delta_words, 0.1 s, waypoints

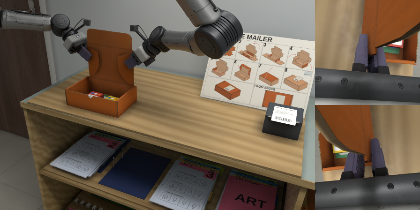R -97 426 1155, -69 65 30, 41 1 91, 15. L -278 429 1238, 69 64 -32, -42 0 -91, 5. Base. Camera 1404, 1 47 88, 100 -2 0

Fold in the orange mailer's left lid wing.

R right 44 up 9 near 19 tipnear 5 tipright 10 open 35 L left 1 tipaway 0 close 5 B500500500
